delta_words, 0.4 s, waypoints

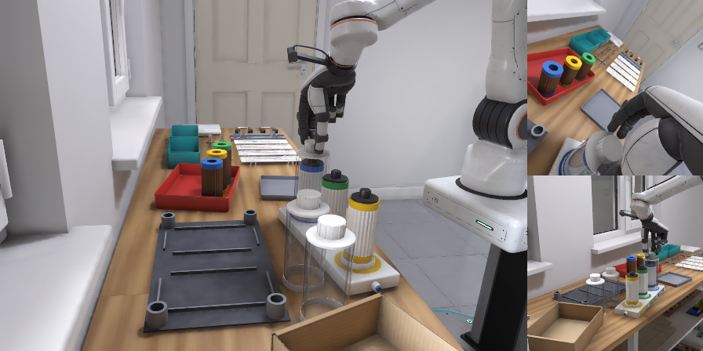R 126 259 988, 1 100 0, -17 0 98, 56, tips 21 28 176, 34 105 178, 9 105 178, -14 57 93, -30 56 84. Base. Camera 484, 1 33 94, 100 -3 0

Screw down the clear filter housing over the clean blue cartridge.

R away 1 ccw 46t500500500i500500500m500499500r500500500l500499501 B500500500
